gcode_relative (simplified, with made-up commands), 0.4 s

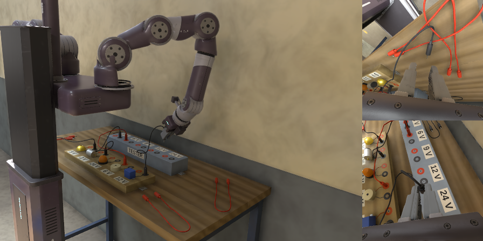R 317 -172 978, 10 70 -71, 99 -13 1, 11. L 79 451 907, 26 -40 -88, 73 68 -10, 26. Base. Camera -512 -1049 1348, 70 67 -25, 70 -71 5

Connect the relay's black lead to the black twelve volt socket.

T1 G91 G1 X0.0 Y0.0 Z0.0 A0.0 B0.0 C0.0 S0.2
T2 G91 G1 X-3.4 Y3.4 Z-16.4 A3.2 B-2.7 C-3.8 S26.5
